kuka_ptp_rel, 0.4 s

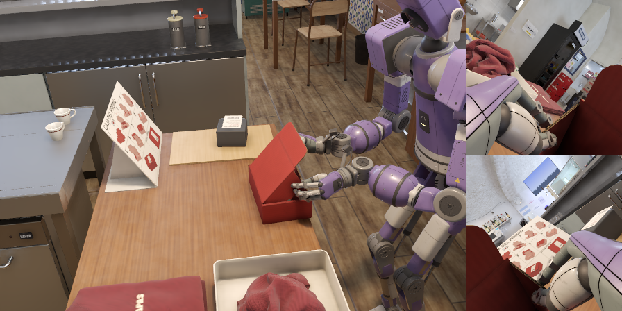R joints 1 13 -18 114 -78 -43 160, 464 -198 947, 96 25 -15, 28 -94 18, 0, tips 17 39 124, 21 53 126, 1 50 125, -12 46 121. L joints 30 20 -59 106 -65 -71 159, 488 35 945, 88 -43 -21, -47 -87 -18, 0, tips 19 -40 124, 24 -55 127, 4 -52 124, -12 -46 120. Torso joints 486. Base. Camera 930 1112 1764, -19 -84 -52, -96 26 -6

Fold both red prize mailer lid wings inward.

R: PTP_REL {A1 -0.06, A2 -0.02, A3 0.04, A4 -0.19, A5 -0.42, A6 0.08, A7 0.50}
R: GRIP(0.4)
L: PTP_REL {A1 0.02, A2 0.14, A3 -0.05, A4 -0.05, A5 -0.06, A6 0.22, A7 0.19}
L: GRIP(2.3)
L: SET_thumb({thumb_x 0.0, thumb_y 16.0, thumb_z 4.8})
L: SET_index({index_x 1.5, index_y -16.1, index_z 4.4})
L: SET_middle({middle_x -0.1, middle_y -6.0, middle_z 1.0})
L: SET_ring({ring_x 0.0, ring_y -5.4, ring_z 0.2})
